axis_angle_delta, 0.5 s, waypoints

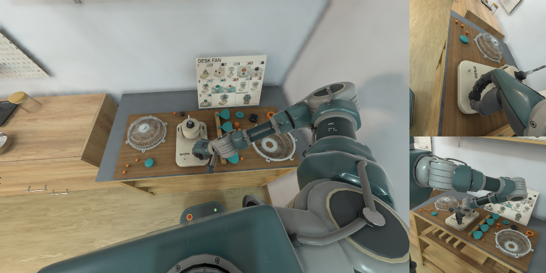R 370 -61 72, 0 -1 -100, 65 76 0, 23, tips 15 27 124, 23 65 125, 7 65 125, -11 43 56, -22 42 51. Base. Head -14 60. Camera 117 -20 726, 48 -11 -87, -23 -97 0

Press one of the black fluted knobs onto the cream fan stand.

position: 0.6 0.4 -0.5; gripper: 0.8; thumb: 0.1 1.8 -0.5; index: -0.2 -0.9 -0.3; middle: 0.0 -0.8 -0.3; ring: 0.0 0.0 0.0; little: 0.0 0.0 0.0
base: 0.0 0.0 0.0
